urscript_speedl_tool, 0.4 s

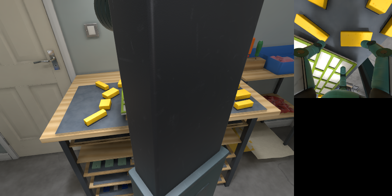R 289 421 739, -1 100 3, 7 3 -100, 105, tips 0 -61 153, 53 30 152, -53 30 153. Base. Camera 1404, -3 55 83, 100 5 0

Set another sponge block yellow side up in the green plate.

speedl(in_tool([0.115, 0.042, 0.049, -0.06, -0.01, 0.01]), a=5)
rq_move(73)
set_thumb([0.000, 0.000, 0.000])
set_index([0.000, 0.000, 0.000])
set_middle([0.000, 0.000, 0.000])
set_base([0.000, 0.000, 0.000])
